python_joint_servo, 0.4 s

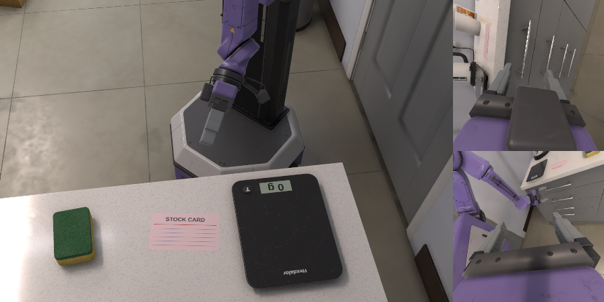R joints 143 90 66 142 128 55 -21, 335 -106 1151, 19 90 -40, 86 -35 -37, 94. L joints 142 -6 2 136 5 60 -88, 505 274 878, 82 23 -53, -42 -41 -81, 68. Torso joints 693. Camera 1041 720 1775, -48 -35 -80, -61 80 1
right.servo_j([2.491, 1.575, 1.159, 2.477, 2.236, 0.952, -0.370])
right.gripper.move(0.094)
left.servo_j([2.482, -0.113, 0.040, 2.374, 0.081, 1.043, -1.540])
left.gripper.move(0.068)
torso.move(0.693)

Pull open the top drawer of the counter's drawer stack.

right.servo_j([2.491, 1.576, 1.160, 2.478, 2.235, 0.952, -0.370])
left.servo_j([2.274, -0.052, -0.064, 2.117, 0.000, 0.992, -1.516])
left.gripper.move(0.033)
